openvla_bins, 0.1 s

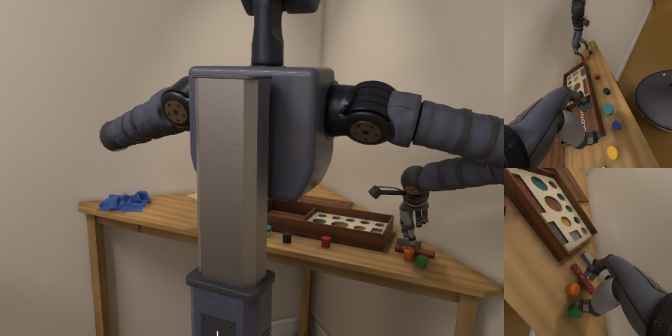R 446 196 1242, 16 97 20, 19 -23 95, 45, tips 15 17 125, 24 77 125, 6 77 126, -10 40 66, -21 39 60. L -24 25 1409, -1 97 24, -96 -8 26, 46, tips 15 -16 124, 23 -77 126, 6 -77 125, -10 -40 66, -21 -39 60. Base. Camera 550, 1 -97 -24

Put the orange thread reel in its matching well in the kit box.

128 130 129 128 128 128 120 128 128 128 128 128 128 128 128 128 128 128 128 128 128 128 128 128 128 128 128 128 121 128 128 128 128 128 128 128 128 128 128 128 128 128 128 128 128 128 128
